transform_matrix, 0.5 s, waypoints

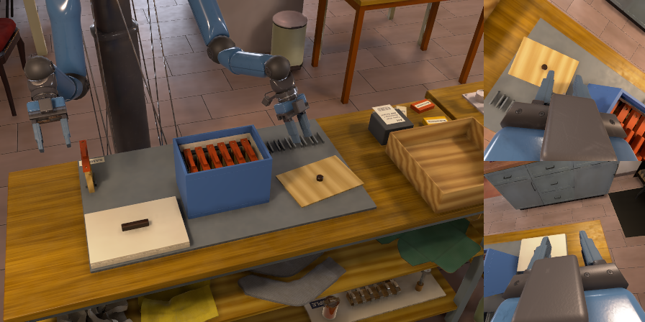R 546 -430 330, 82 -19 -54, -22 -98 0, 58. L 743 254 213, 54 9 -83, 16 -99 0, 40. Base. Camera 1709 -607 1200, -63 42 -65, 54 84 2
right matrix: 0.531 -0.221 0.818 0.546 -0.117 -0.975 -0.188 -0.430 0.839 0.004 -0.544 0.330; gripper: 0.058
left matrix: 0.825 0.158 0.543 0.743 0.132 -0.987 0.088 0.254 0.550 -0.001 -0.835 0.213; gripper: 0.040
base: 0.000 0.000 0.000

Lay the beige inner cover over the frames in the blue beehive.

right matrix: 0.532 -0.222 0.817 0.546 -0.118 -0.975 -0.189 -0.430 0.839 0.004 -0.545 0.330
left matrix: 0.775 0.341 0.532 0.775 0.280 -0.940 0.195 0.328 0.566 -0.002 -0.824 0.183
